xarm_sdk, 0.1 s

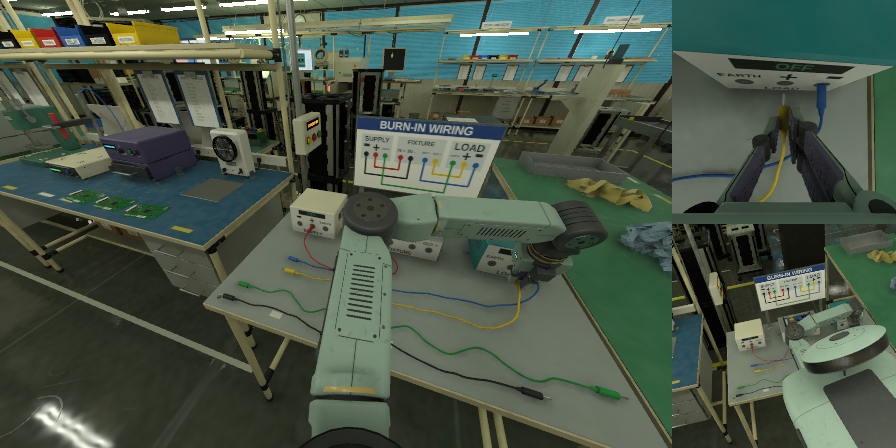R 705 -404 56, 33 -20 -92, -18 -97 15, 12. Base. Camera 243 13 518, 80 12 -58, 15 -99 0
arm.set_servo_cartesian([705.2, -403.9, 55.8, 170.9, -20.9, -7.4])
arm.set_gripper_position(84)
base.move(0.0, 0.0, 0.0)

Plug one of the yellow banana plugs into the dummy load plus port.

arm.set_servo_cartesian([706.3, -404.9, 56.7, 171.0, -21.0, -7.5])
arm.set_gripper_position(0)
base.move(-0.1, 0.0, 0.0)
